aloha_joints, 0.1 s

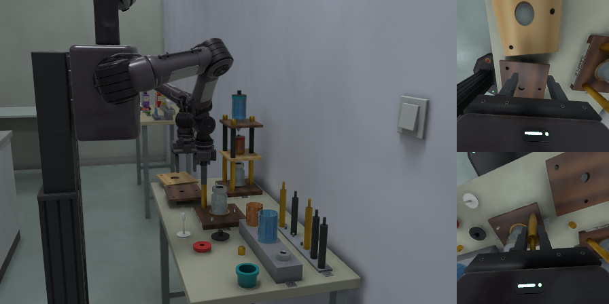R joints 104 -17 -124 88 -52 15 -151, 370 119 131, 0 0 -100, 23 97 0, 20. L joints 97 79 -124 119 -65 -12 38, 342 346 112, 0 0 -100, 100 1 0, 61. Torso joints 760. Base. Camera 56 -1367 602, 26 94 -23, 97 -26 1
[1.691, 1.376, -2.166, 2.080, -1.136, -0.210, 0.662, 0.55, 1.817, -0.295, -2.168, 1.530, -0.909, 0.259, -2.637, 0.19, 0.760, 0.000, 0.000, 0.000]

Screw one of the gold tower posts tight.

[1.690, 1.376, -2.167, 2.079, -1.134, -0.211, 0.661, 0.55, 1.688, -0.233, -2.047, 1.490, -1.077, 0.152, -2.230, 0.13, 0.760, 0.000, 0.000, 0.000]
